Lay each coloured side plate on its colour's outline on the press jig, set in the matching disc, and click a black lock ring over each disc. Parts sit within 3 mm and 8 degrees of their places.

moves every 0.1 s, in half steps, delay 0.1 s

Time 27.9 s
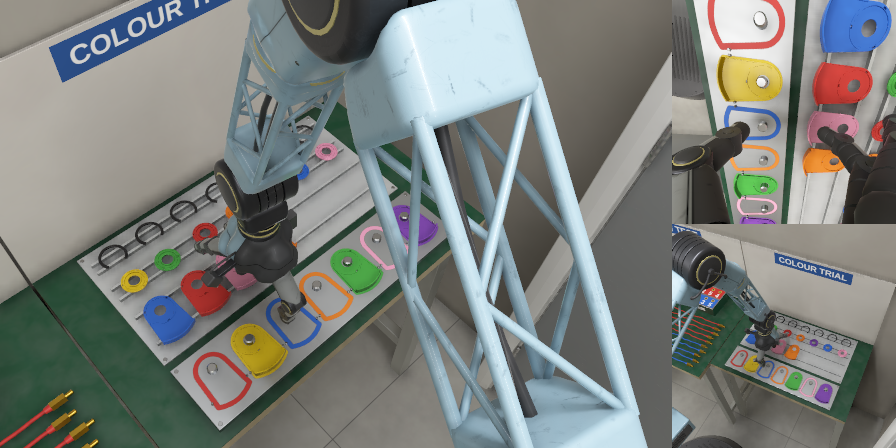C554 R487725381500600500432500573092t500442676i530623658m500557678r470624658e515551338

R504504607
R503510591
R503514571
R502516540
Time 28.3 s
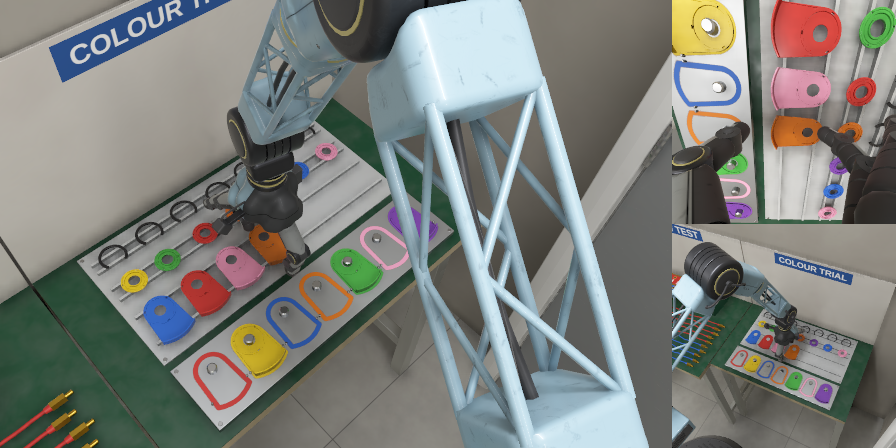C554 R488726403499600500432499573092t500441676i530624657m500557678r470624657e519559347

R500510518
hold
R500500500
hold
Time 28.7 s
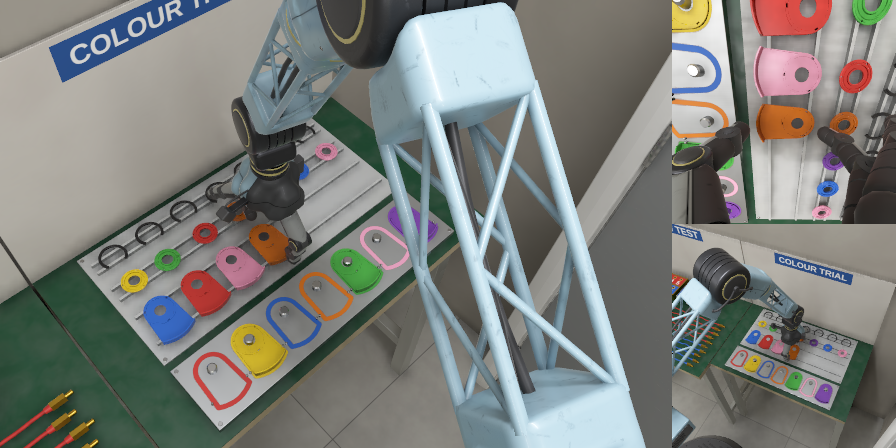C554 R489728408499600501432499573092t500441676i530624657m500557678r470624657e520563350

hold
R500504500
R500510500
R502518500
R502520500t500501500m500498500
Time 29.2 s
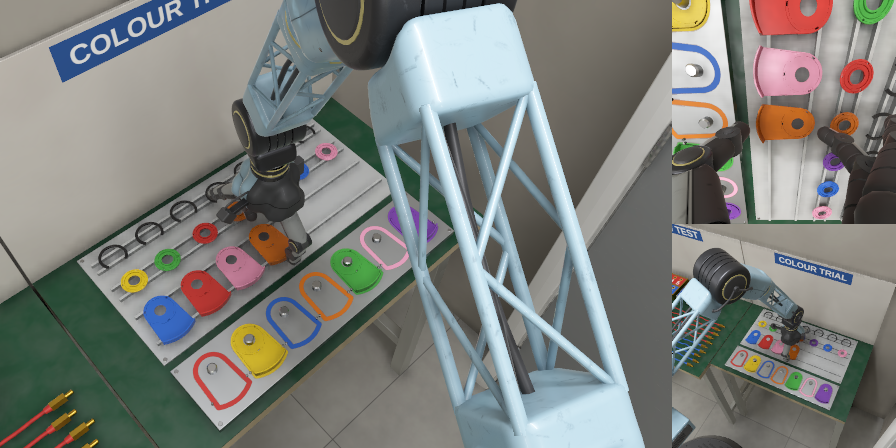C554 R489729408499600501432499573092t500441676i530624657m500557678r470624657e520564350

R500516500t500505500m500495500
R500510500t500508500m500491500
R500504500t500511497m500489496
R500502500t500502500m500497500
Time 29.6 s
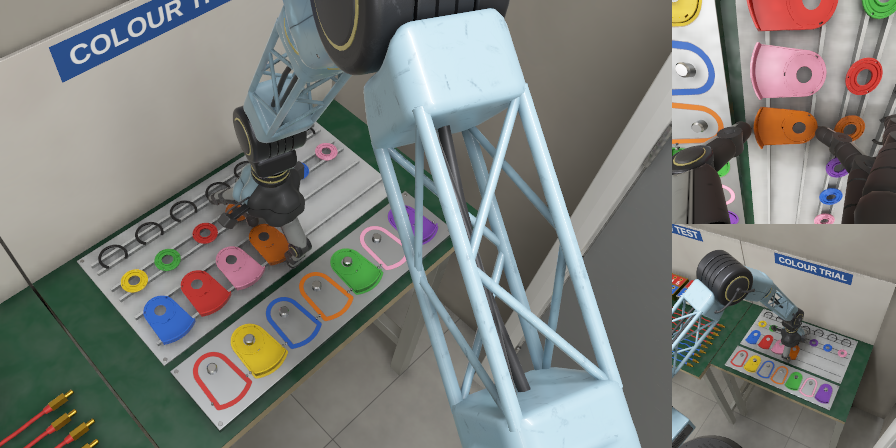C554 R489732409499600501432499573084t500445676i530624657m500552678r470624657e519566351

Rt500502500i500495505m500496500r500496504
Rt500501501i500493506m500495501r500494505
Rt500508500i500493506m500490498r500492506
R500496500i500493505m500491498r500492506
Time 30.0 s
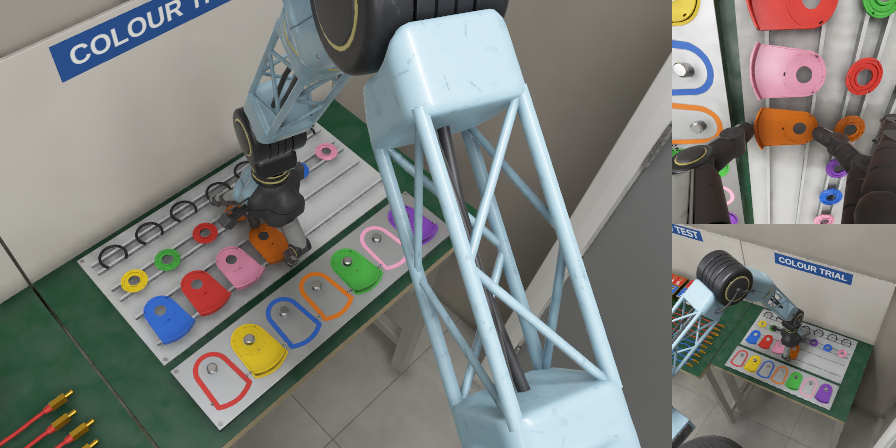C554 R489732409499600501432498573078t500448675i530621660m500549677r470621660e519566352

R500488500500500500500t500507500i500493505r500493505
R502474498i500494504m500491499r500495504
R507460493t500506500i500495503m500491499r500495503
R518462480i500498501r500498502
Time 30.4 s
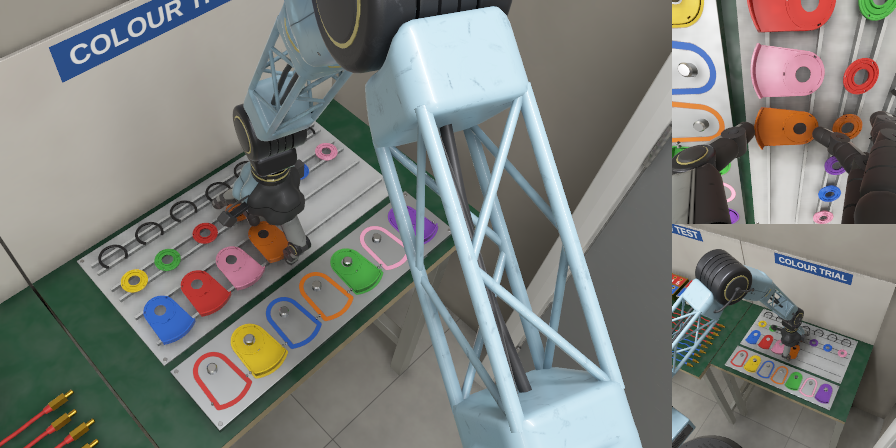C554 R489730409499600501432498573077t500449676i530613666m500549677r470613666e520564351

R534476463t500505500
R551492447i500501499m500492499r500501500
R562498436498500498500r500501499
R567500430
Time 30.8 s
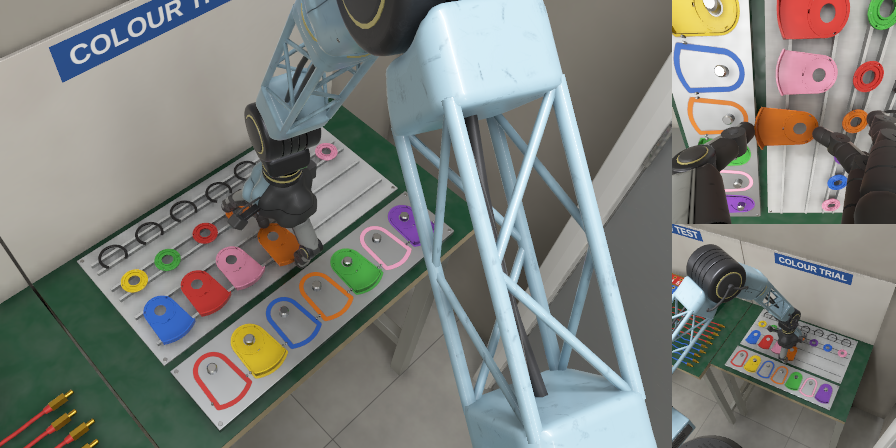C554 R495725402499600502432498573077t500449676i530611667m500549677r470611668e523557347

R567500430i500501499
R560506435498498498500
R549512446i500501500
R533516465i500501500
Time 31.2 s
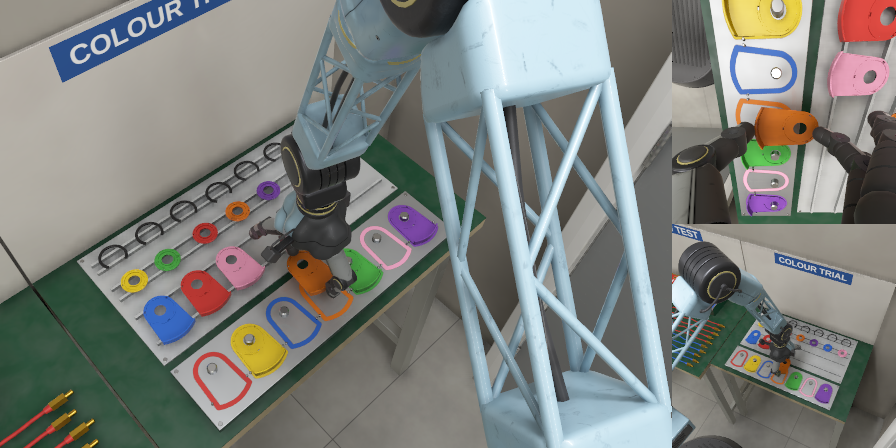C554 R508725388500600501432499573077t500449676i530611667m500549677r470612667e528551343

R520512484
R507508495498500500500
hold
hold
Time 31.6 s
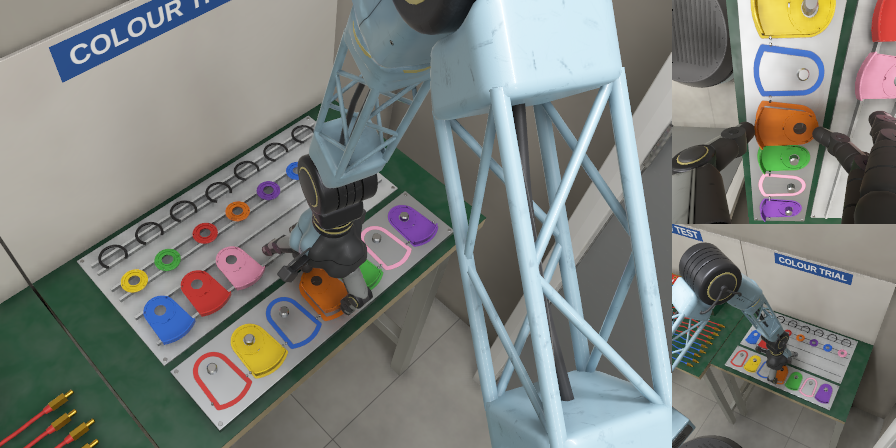C554 R513728383500600500431500573077t500449676i530612666m500549677r470612667e530551344

hold
R502504500
R502510500500502500500
R502516500
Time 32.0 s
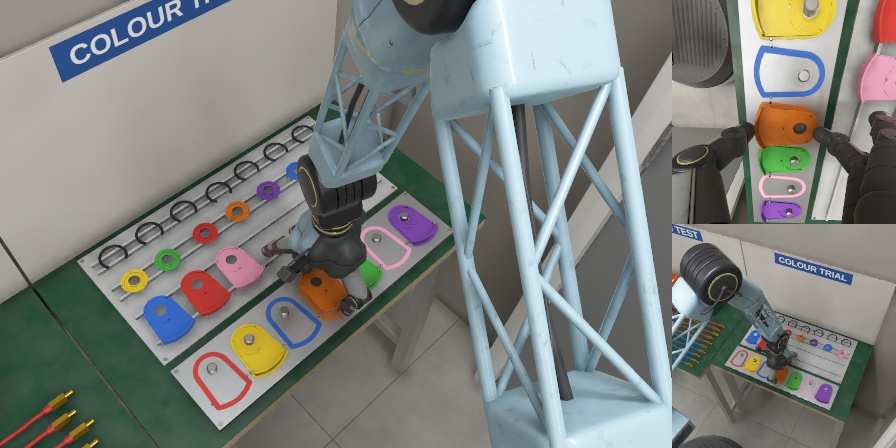C554 R513728383500600500431500573077t500449676i530612666m500549677r470612667e530551344

R500520500
R500518500
R500510500
R500504500
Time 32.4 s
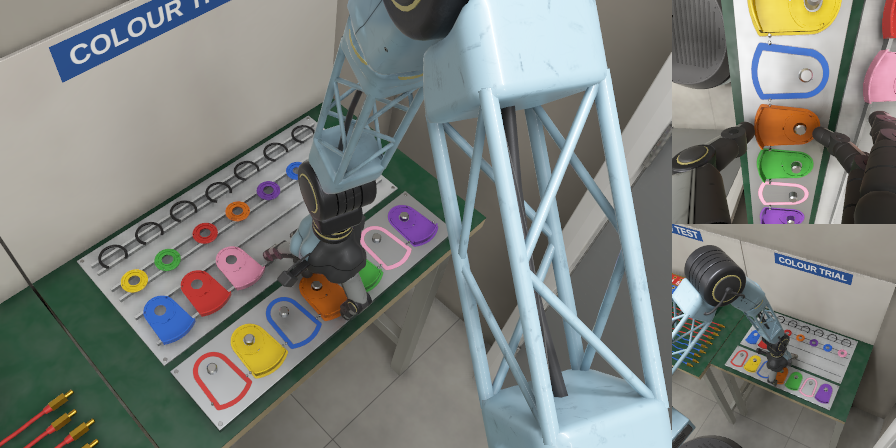C554 R513732383500600500432500573077t500449676i530612666m500549677r470612667e529554346

hold
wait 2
R500498500t500503500m500496500
Rt500499500m500499500
R500496500m500501501
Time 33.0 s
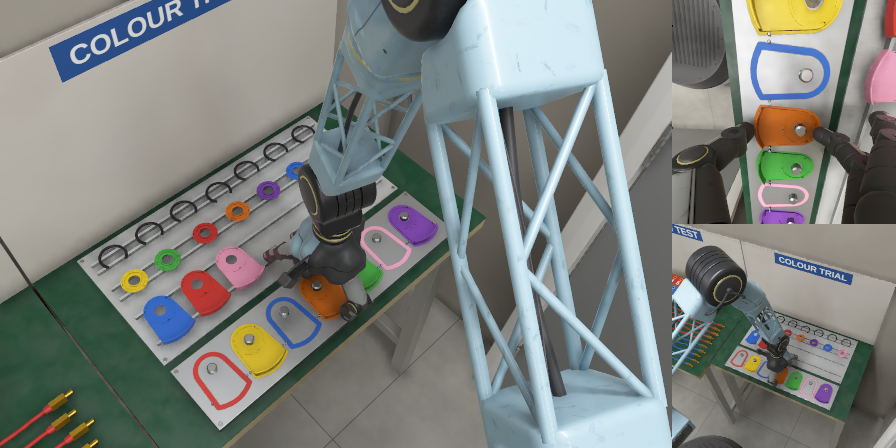C554 R513732383500600500432500573078t500449676i530612666m500550677r470612667e529554346

R500496500t500499500m500501501
R500490500t500499500m500501501
R500482500t500497500i500504497m500504500r500504497
R494468501t500493500i500508494m500505500r500508494
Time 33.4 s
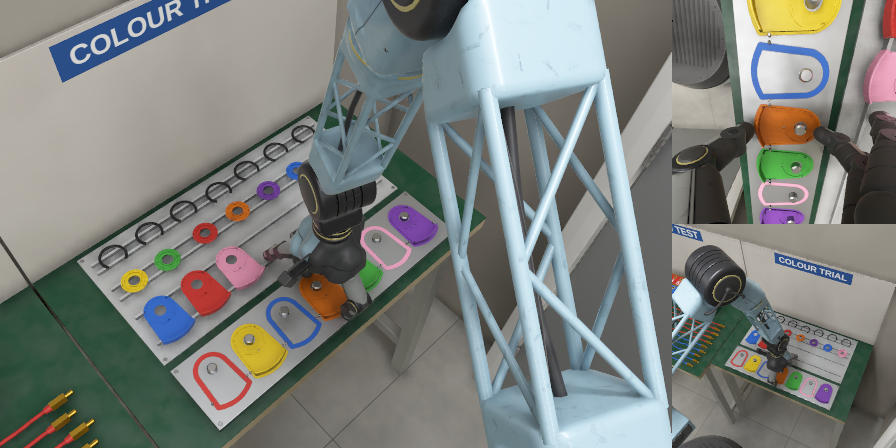C554 R513731383500600500432500573080t500448676i530612666m500551678r470612667e529553346

R485464505t500493500i500509493m500506500r500510493
R461472512t500495500i500508494r500508494
R433488524502498500500t500498500i500505496m500502500r500505496
R409498531
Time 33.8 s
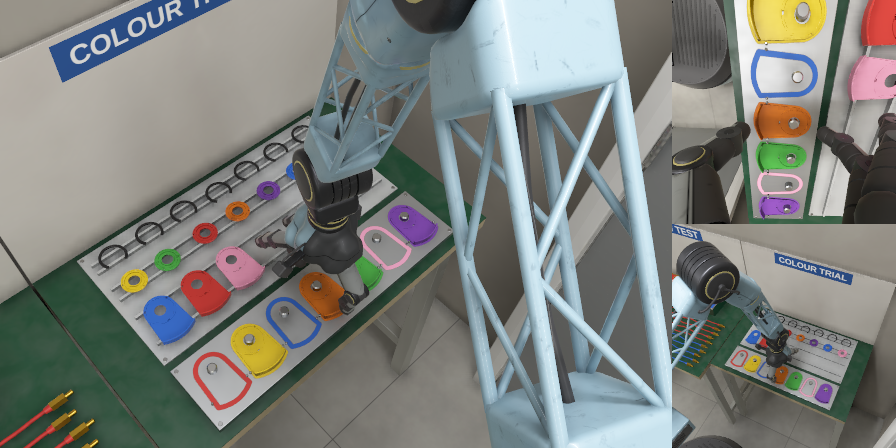C554 R510725384500600500432500573091t500442676i530622660m500556678r470622659e529549342

R398500534
R394500534500500502500i500502498r500501499
R398504532502498502500
R413510530i500504496
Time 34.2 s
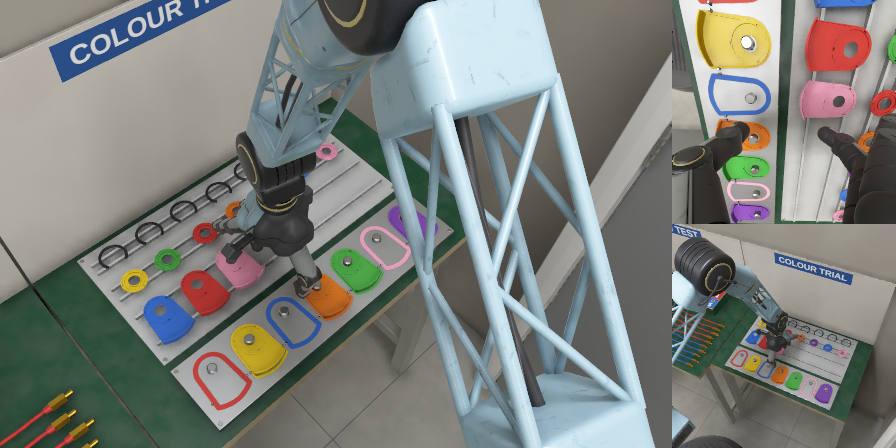C554 R490725391500600500431500573092t500441676i530622660m500557678r470624658e518554342

R434516522
R460516514
R483510506
R496504502i500504496
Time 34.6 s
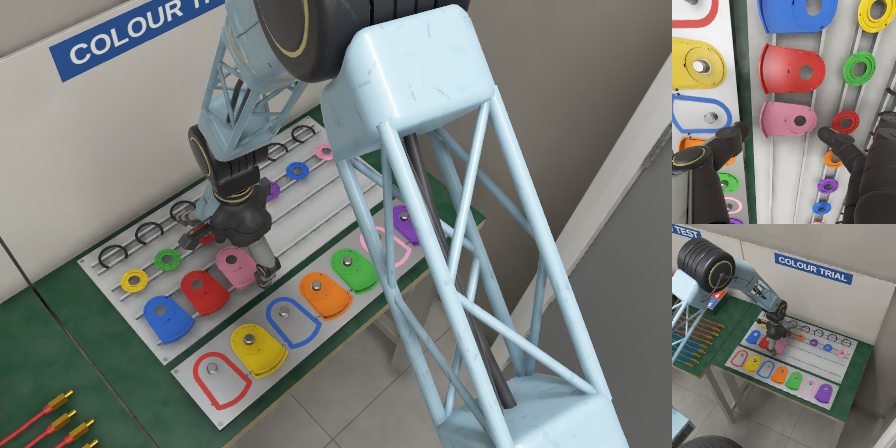C554 R476728396500600501431499572092t500441676i530622659m500557678r470625657e510560343

hold
hold
Ri500503497
hold
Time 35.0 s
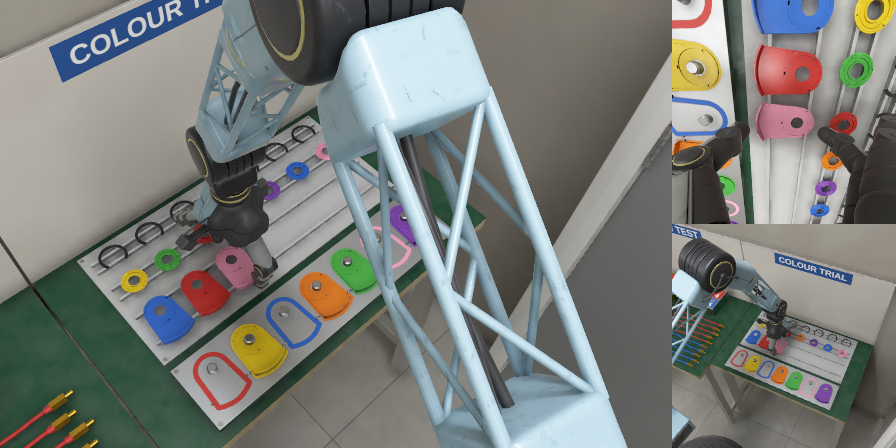C554 R475728396499600501431498572092t500441676i530622660m500557678r470625657e509561343

R500502498
R500506498500502500500i500503497
R500514498
R500520498
R500520498t500503500m500496500
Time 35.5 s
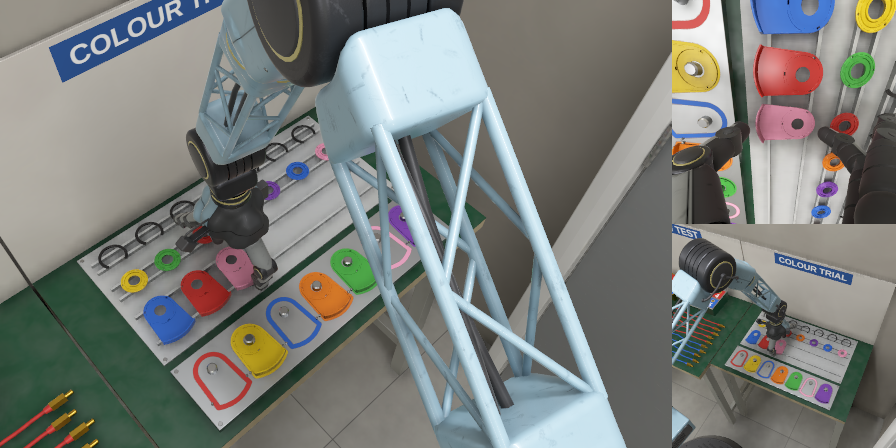C554 R475729396499600502431498573092t500441676i530621661m500557678r470625657e509561344

R500512500t500506500m500493500
R500506500t500509500m500490500
Rt500511496m500492498
Rt500504500m500495499
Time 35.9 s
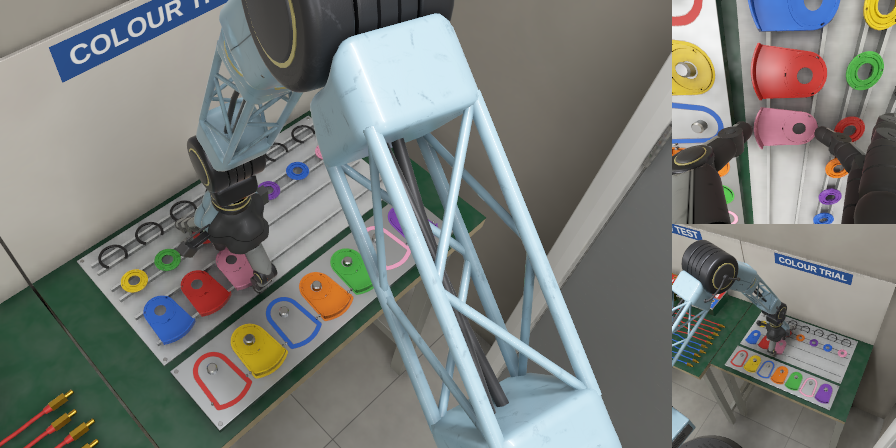C554 R475732396499600501431498573082t500446676i530621661m500551678r470625657e508563345

Rm500498501
Rt500503501i500503497m500491500r500498502
R500498500t500505500i500499501r500494505
R500492500i500498502m500492500r500493506
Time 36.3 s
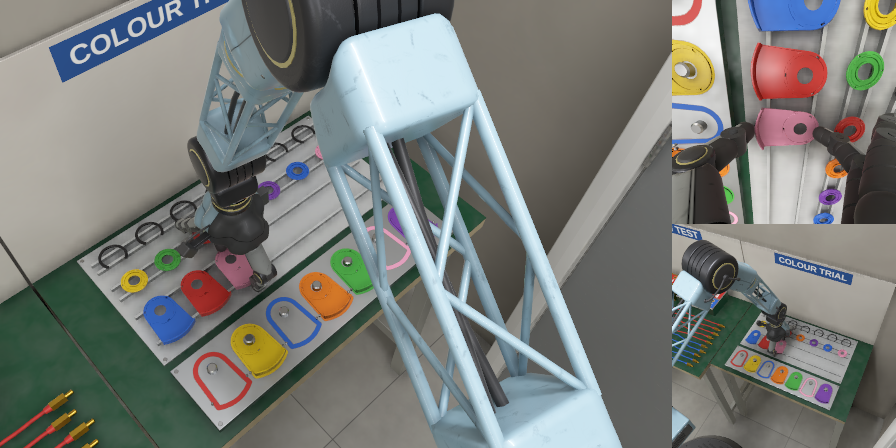C554 R475732396499600502431498573077t500449676i530620661m500550678r470624657e508563345

R502482500t500504500i500498502m500493500r500494505
R506466501r500494504
R516458504r500496503
R537468508r500497502
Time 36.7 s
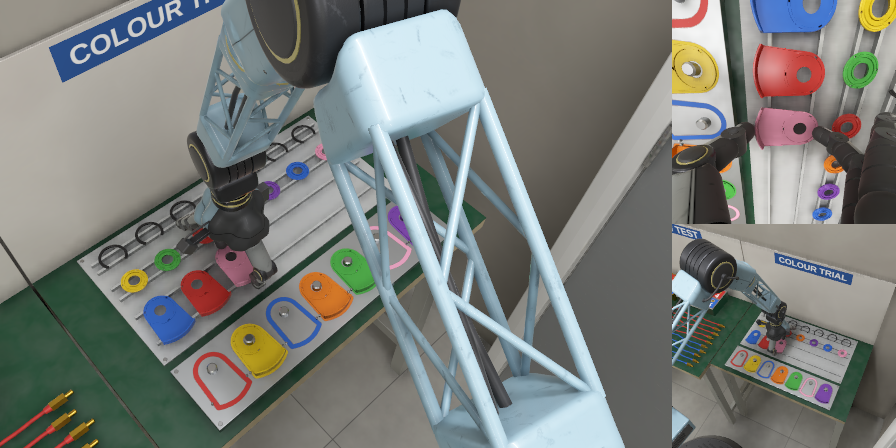C554 R476729396499600502431498573077t500449676i530617664m500549678r470616664e509561343

R559484514r500497502
R581498518m500494499
R593500519498502500500
R599500519
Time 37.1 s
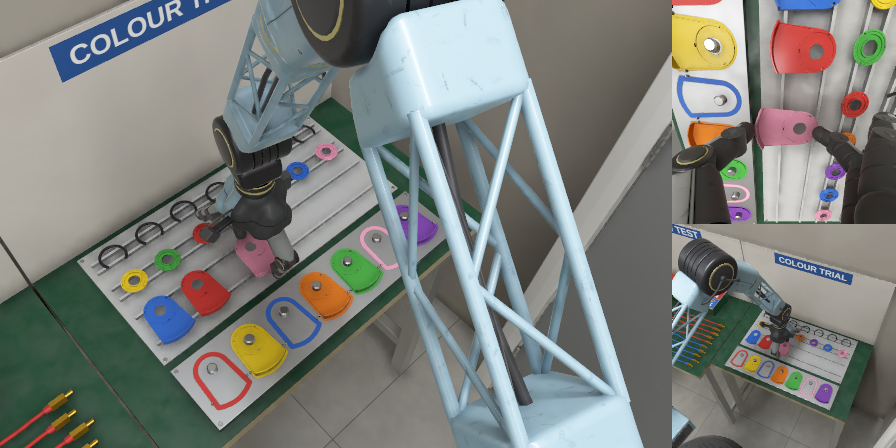C554 R486725398499600502431498573077t500449676i530616665m500549678r470612666e517557344

R598498521t500503500
R599500519
R599500519r500501500
R599500519i500502498m500494500
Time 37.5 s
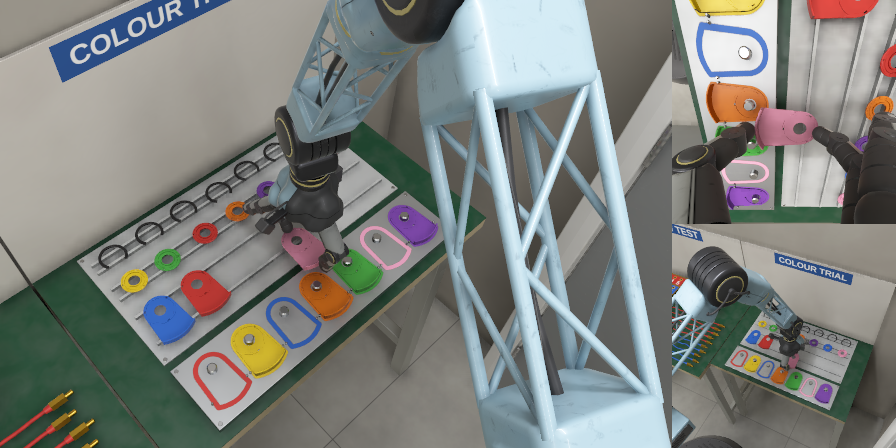C554 R506725402499600501432499573077t500449676i530616665m500549678r470612667e530555347

R598500521498500498500
R597502519r500502498
R593504519r500504497
R579510516r500503498
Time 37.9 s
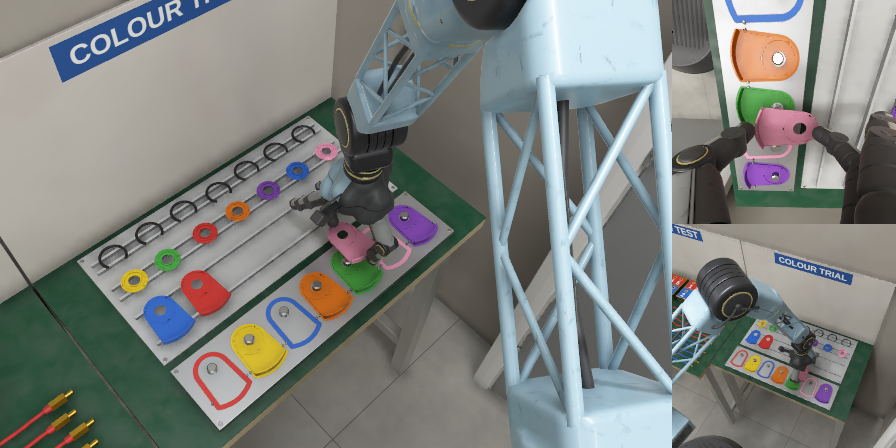C554 R526725406500600500432500573077t500449676i530614666m500549678r470613666e543555350

R561514514r500500499
R535514507r500501499
R516508504r500501499
R504504500r500498502
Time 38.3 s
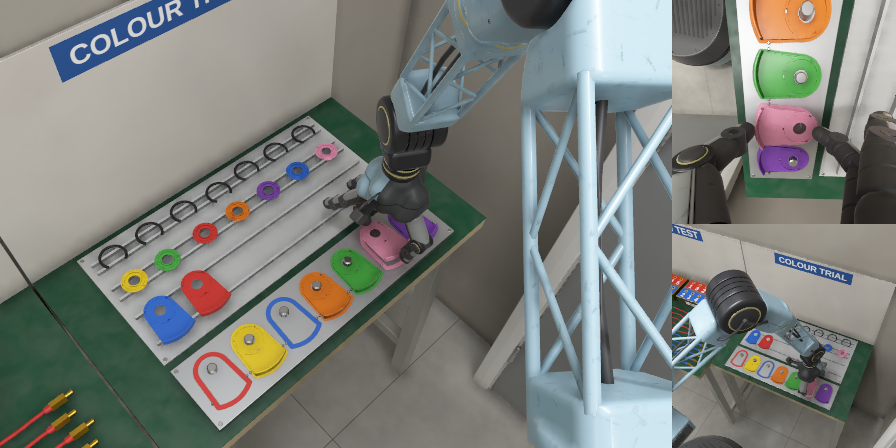C554 R539727409500600500432500573077t500449676i530613666m500549678r470615665e552557352

hold
Rr500498501
Rr500503498
Rr500503498
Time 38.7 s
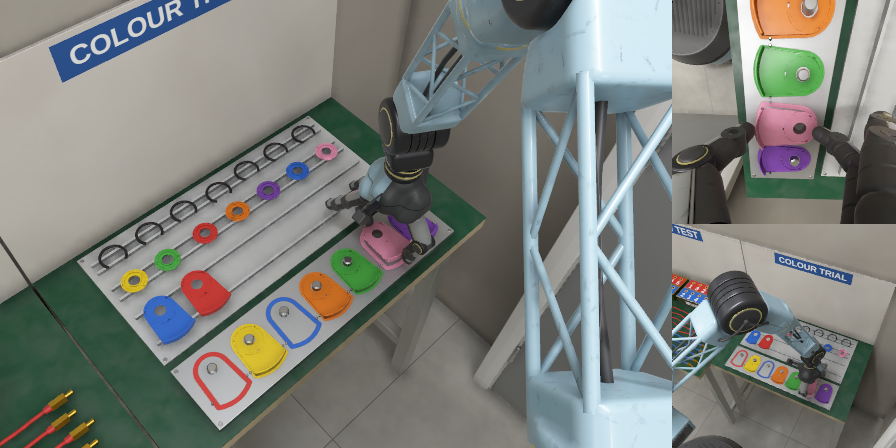C554 R540728409500600500432500573077t500449676i530613666m500549678r470614666e552558353

R500502500r500499500
R500508498500498500500r500500499
R500514498
R500518498
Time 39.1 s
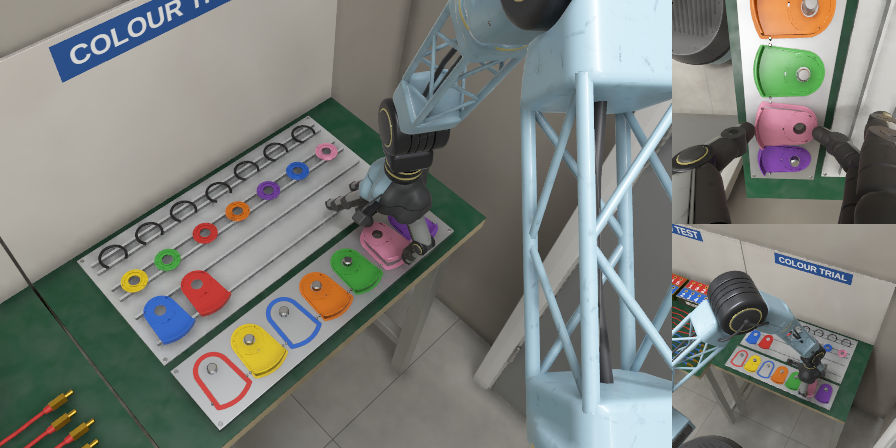C554 R540728409500600500431500573077t500449676i530613666m500549678r470612667e552558353

R500518500
R500514500
hold
hold
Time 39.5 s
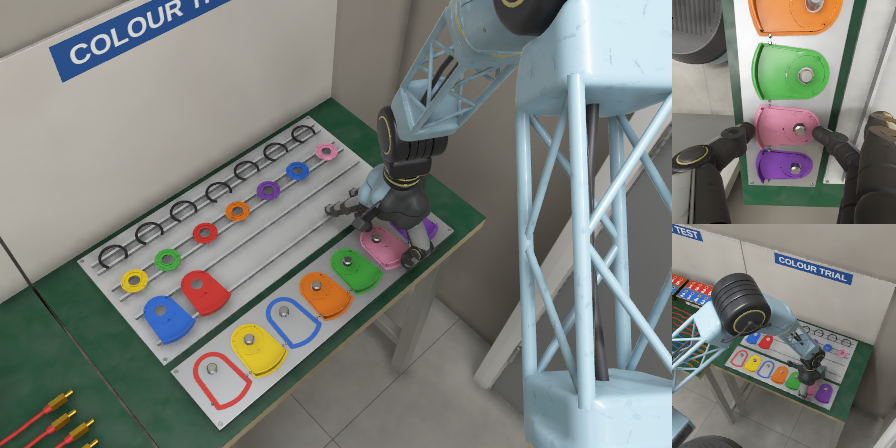C554 R540732409500600500431500572077t500449676i530613666m500549678r470612668e552561355

hold
Rt500503500i500504497m500496499r500505496
Rt500501500i500501499m500499500r500502499
R500498500t500499500i500500501m500501500r500501500
R500496500
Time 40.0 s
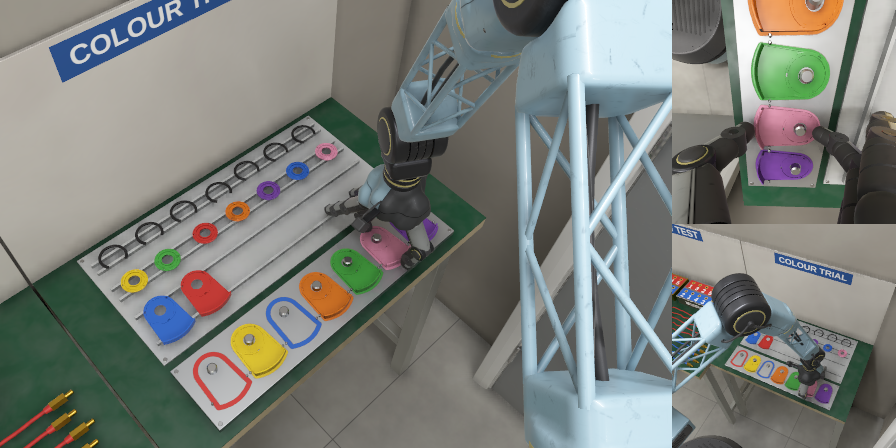C554 R540732408500600500431500572078t500449676i530613667m500549678r470612667e552561355

R500490500t500498500m500501500
R498482500m500502500
R494470497t500496500i500506496m500504500r500505497
R484462494t500494500i500507494m500506500r500508494
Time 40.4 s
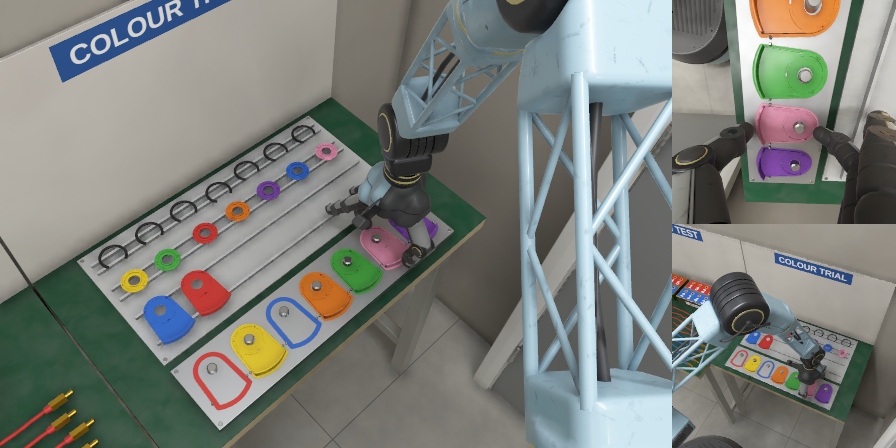C554 R539729408500600500431500572080t500447676i530612668m500551678r470611668e552559354

R461472486i500507494r500508494
R436486480i500509493r500509493
R414498472500500500500i500507494r500506495
R403500469i500505496
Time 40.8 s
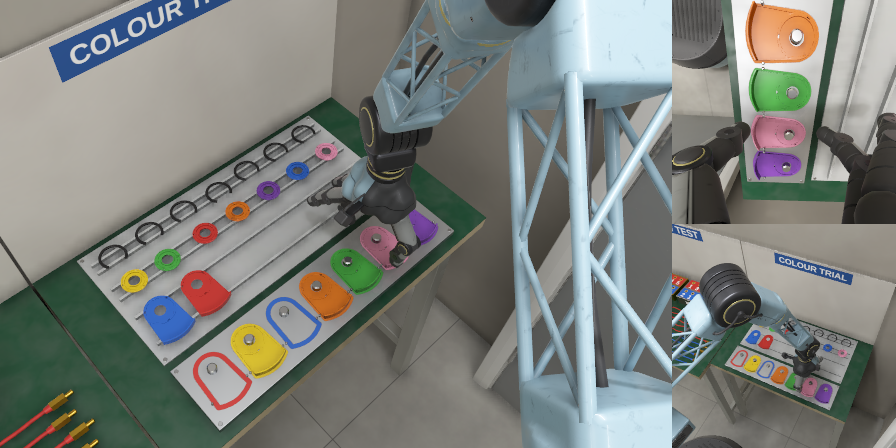C554 R530725406500600500431500573090t500442676i530621660m500556678r470621660e547555350

R399500464
R397500466i500501499r500501499
R397500466
R397500466500500502500
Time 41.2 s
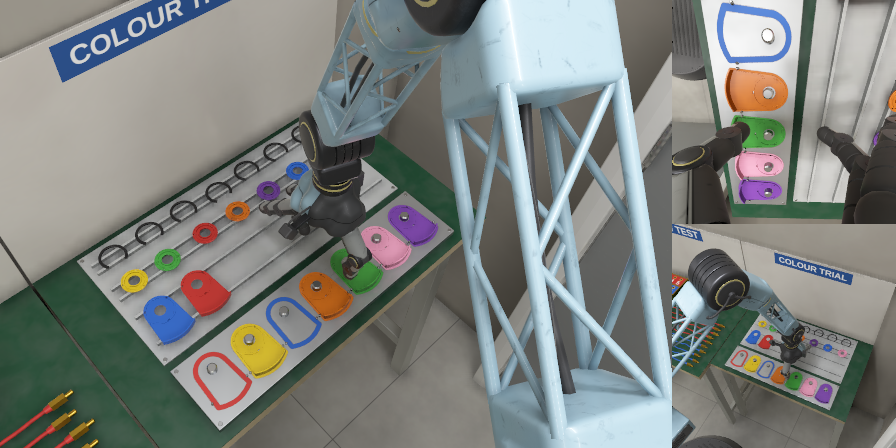C554 R510725399500600500431500573091t500442676i530624658m500556678r470623658e533554347

R397500464i500503497r500502498
R399500466
R399498466502500500500
R399500466r500503497
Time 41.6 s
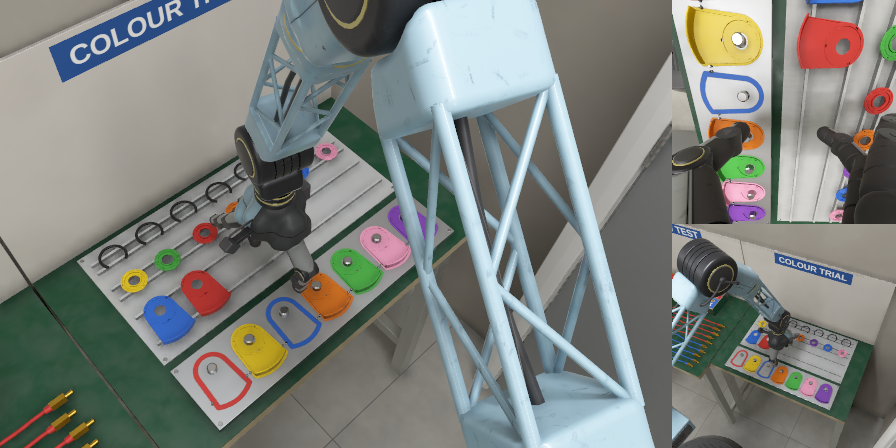C554 R489725392499600500431499573091t500442676i530622659m500556678r470622659e519554343

R399500464
R403504467500500502500
R416510472
R436516480
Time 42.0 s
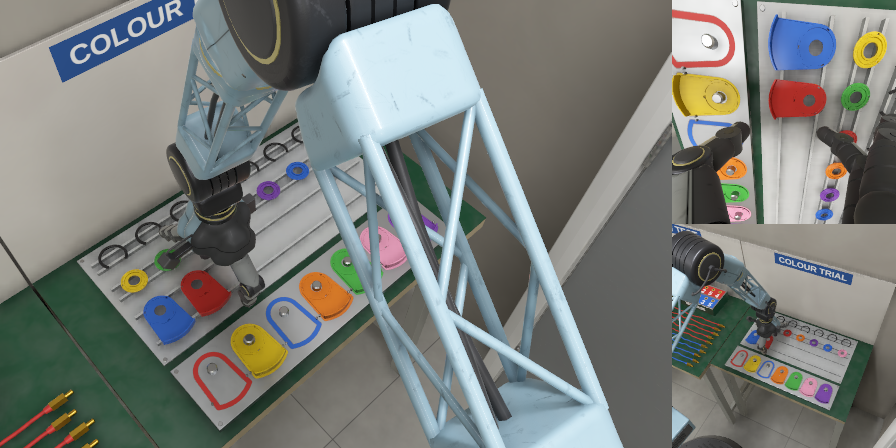C554 R469725385499600501432498573091t500442676i530622659m500556678r470622659e505556337

R463514488
R484510496
hold
R500502500
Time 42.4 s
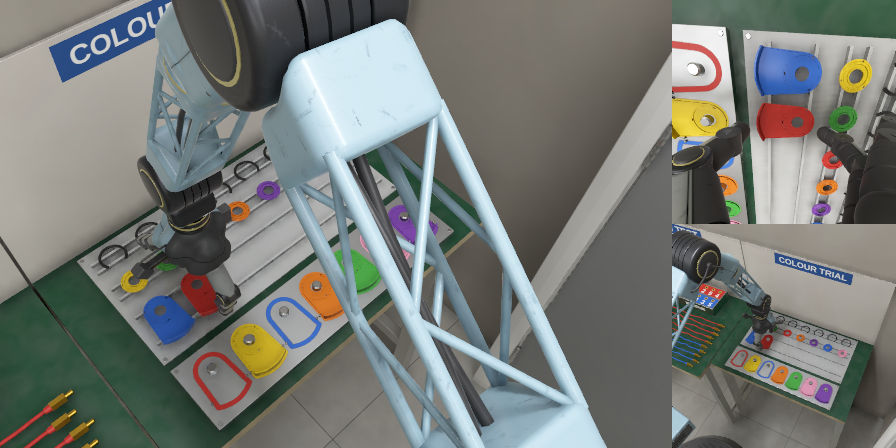C554 R462728383499600501432498573091t500442676i530622659m500556678r470622659e499559336

hold
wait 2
R500504498500502500500
R500510498
R500518498
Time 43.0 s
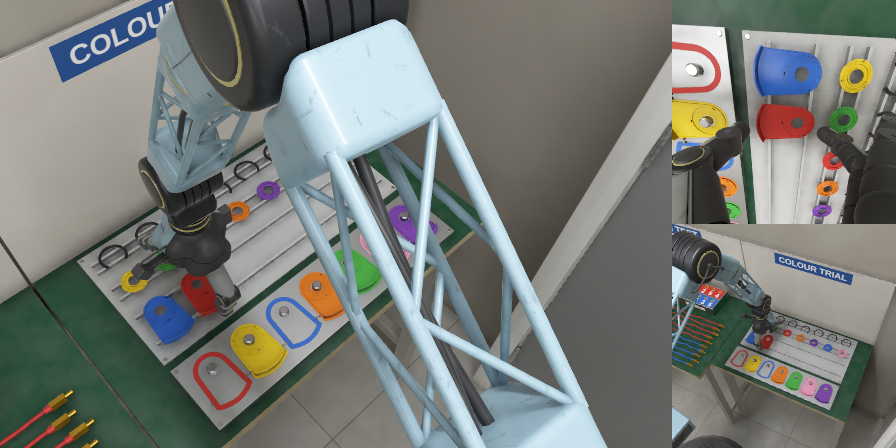C554 R462729383499600501432498573091t500442676i530622659m500556678r470622659e499559336

R500520500t500502500i500502498m500498500r500502498
R500516500t500505500m500495500
R500510500t500509500m500492500
Rt500511496i500503497m500490496r500503497
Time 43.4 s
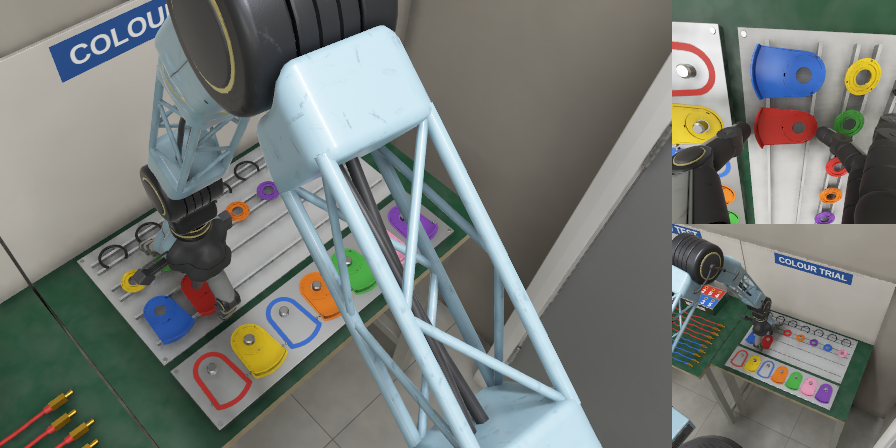C554 R462732383499600501432498573086t500444676i530621660m500553678r470621660e498561337

R502502500t500502500i500503497m500496500r500503497
Rt500502500i500499500m500495500r500499500
Ri500497502r500497502
Rt500508499i500497503m500489498r500497503
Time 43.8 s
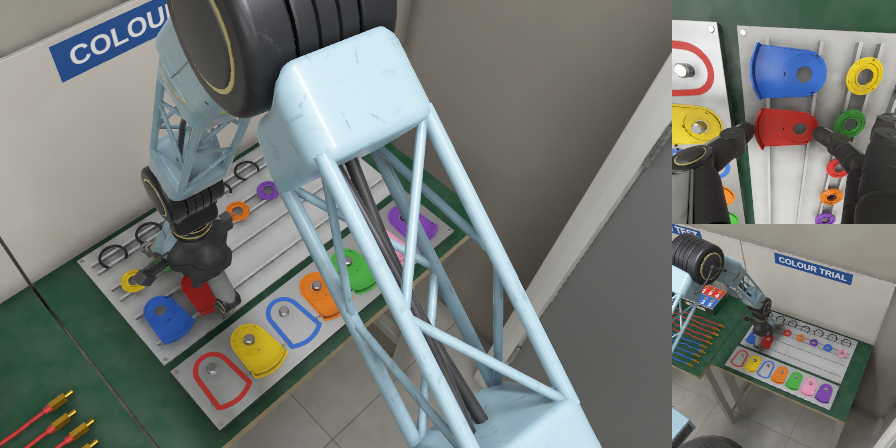C554 R462732383499600501432498573078t500448675i530618663m500549677r470618663e498562337

R500496500t500508499i500499501m500491498r500499501
R500488500t500507500
R500474496r500501499
R503460488t500505500i500501499m500491499
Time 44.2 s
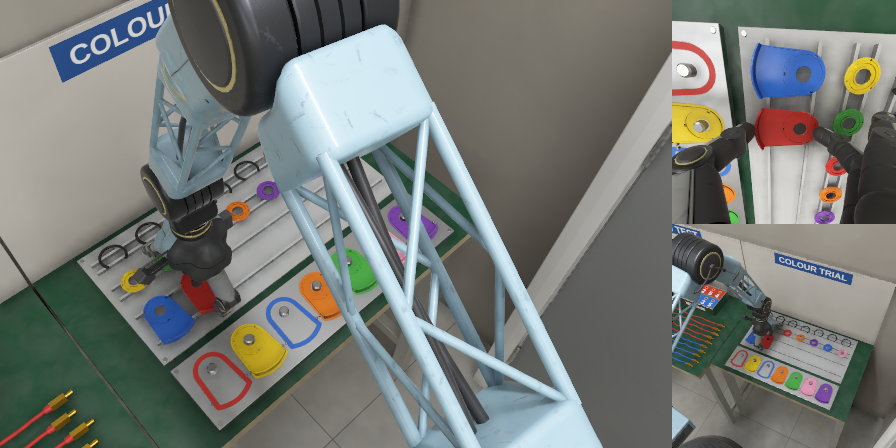C554 R462731383499600501432498573077t500449675i530615665m500550677r470615665e498561337

R507462471
R515476447r500503498
R524492422i500503498
R529498404498498498500r500504497
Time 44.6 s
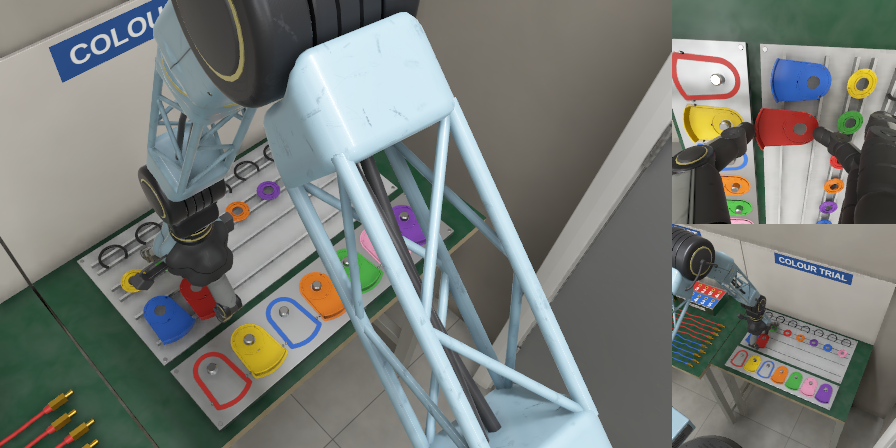C554 R464725375499600501432498574077t500449675i530613666m500550677r470614666e500554332

R530498394
R530502392i500502498m500492499
R527506404498500498500
R524514422
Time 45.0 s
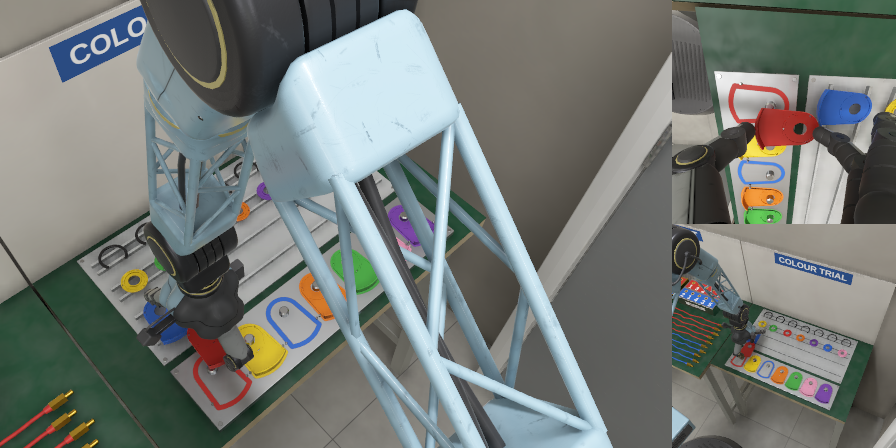C554 R470725354499600501432499573077t500449675i530617664m500550677r470617663e498548324

R515516447i500497502
R509514471
hold
hold
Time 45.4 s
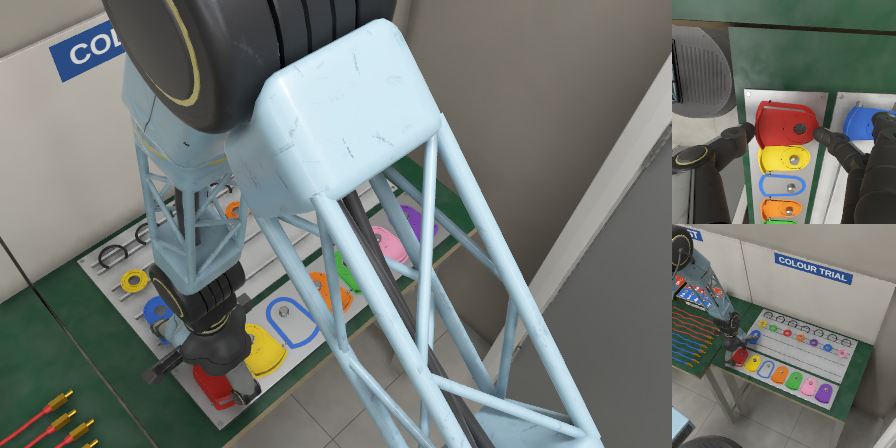C554 R473728345500600501432499573077t500449675i530615665m500550677r470617663e495547320

R500500500498500500500
hold
hold
R500504500
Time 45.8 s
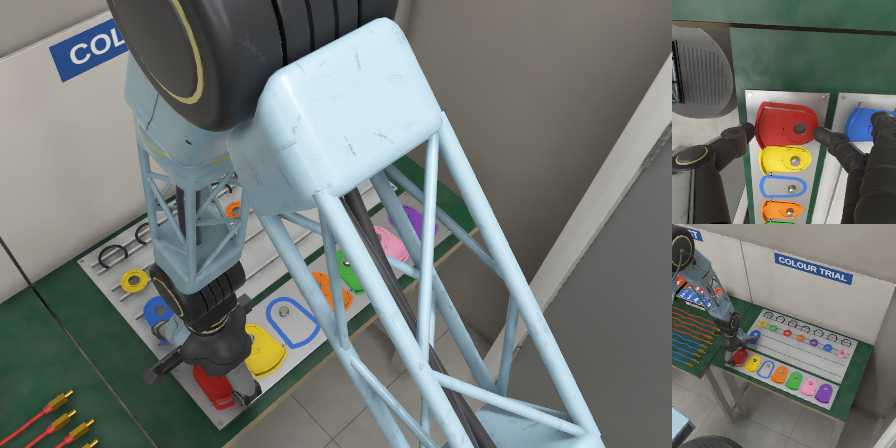C554 R473728345500600500432500573077t500449675i530614665m500550677r470617663e495547321

R500510500
R500518500
R500520500
R500516500
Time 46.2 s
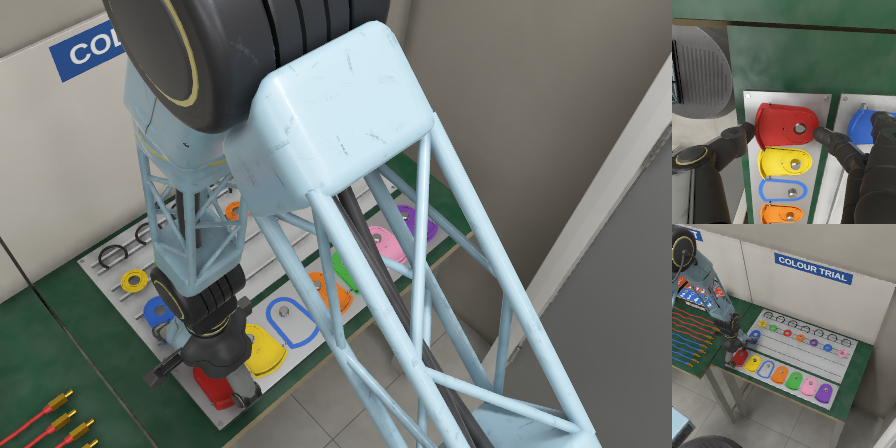C554 R473730345500600500432500573077t500449675i530614665m500550677r470617663e494549322

R500510500
hold
hold
hold
Rt500503500m500496500
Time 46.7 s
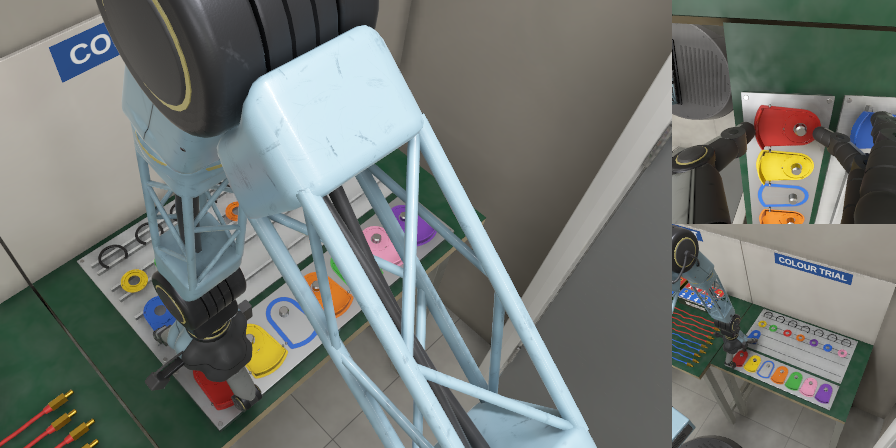C554 R473732345500600500432500573077t500449675i530614665m500550677r470617663e493551323

R500498500t500501500m500501500
R500496500t500499501m500501501
R500496500m500501501
R500490500t500498501m500501501
R500482500t500498500i500503498m500502500r500502498
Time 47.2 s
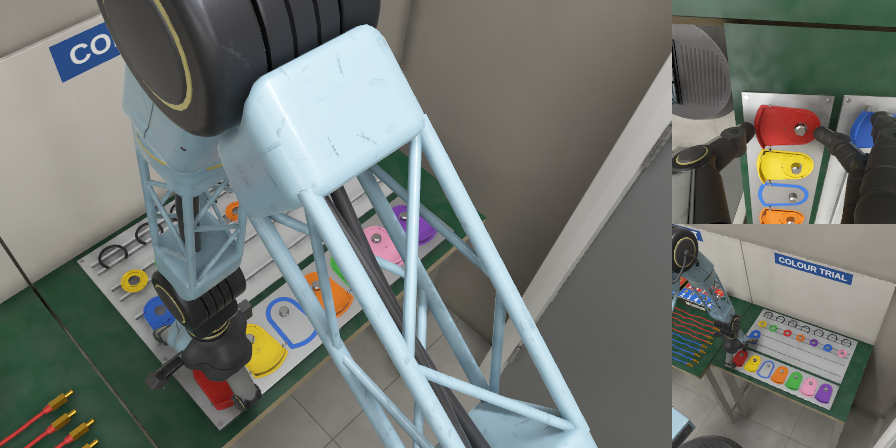C554 R473732345500600500432500573079t500448676i530614665m500551678r470617663e493550323

R496470504t500495500i500507495m500503500r500505496
R491464511t500493500i500508494m500506500r500505495
R475472528i500506495m500504500r500505496
R458486544502498500500t500497500i500503497r500505496
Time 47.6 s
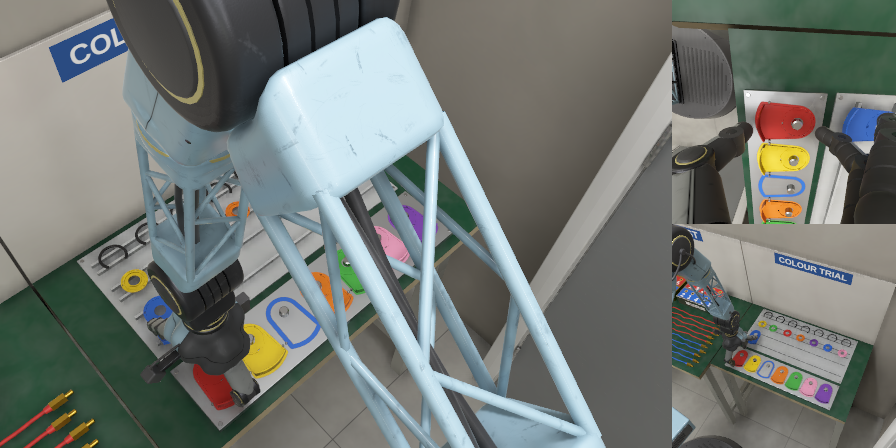C554 R472726345500600500432500573087t500444676i530621661m500554678r470619662e496546321

R442498559i500502498
R435500568i500503497r500504496
R433500574502502502500
R435504570
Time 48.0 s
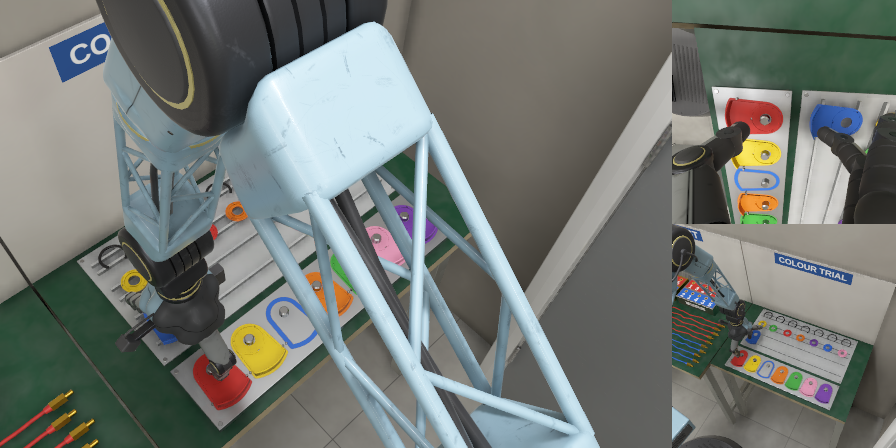C554 R461725356500600501431500572091t500442676i530621660m500556678r470623659e494549322

R444510559i500504496
R458516544
R475516526i500504496
R489510511
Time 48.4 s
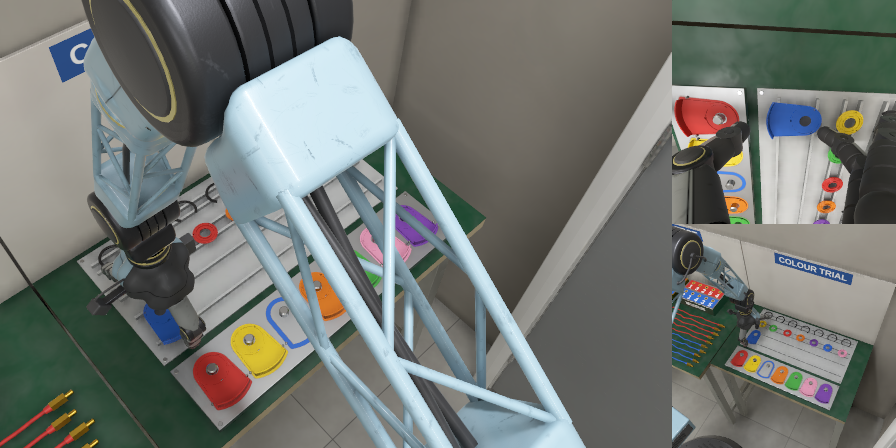C554 R450727369500600501432499573091t500442676i530622660m500556678r470624657e490556326

R498504502
hold
hold
R500506500
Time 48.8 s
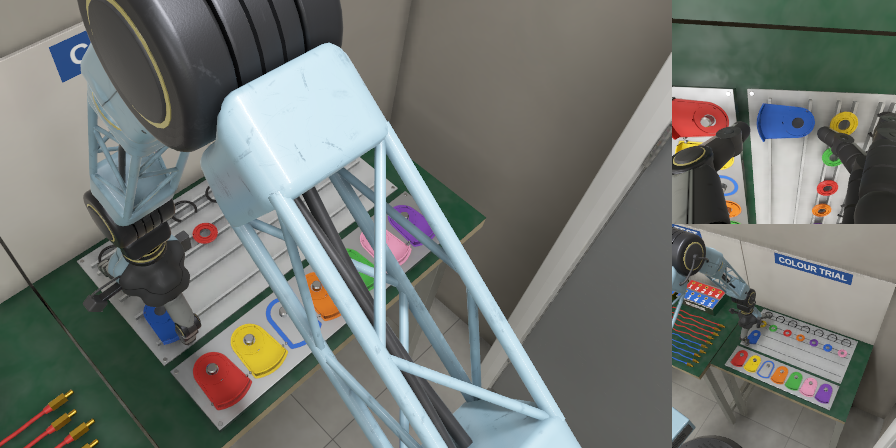C554 R449728370499600501432499573091t500442676i530622660m500556678r470624657e489558327

R500510500
R500518500
R500520500t500501500i500503497m500498500
R500516500t500504500m500495500
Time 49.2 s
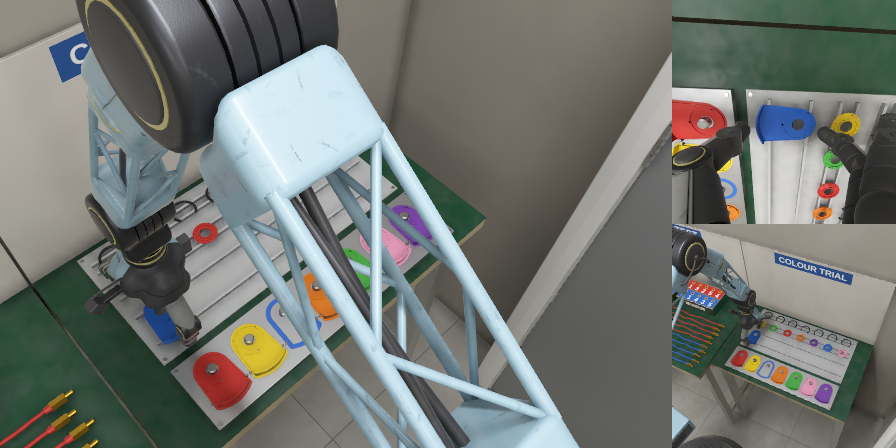C554 R449730370499600501432498573091t500442676i530622660m500556678r470624657e488559328

R500510502t500508500m500491500
Rt500510497m500489496
Rt500501500m500497500
Rt500502500i500501499m500496501r500495505
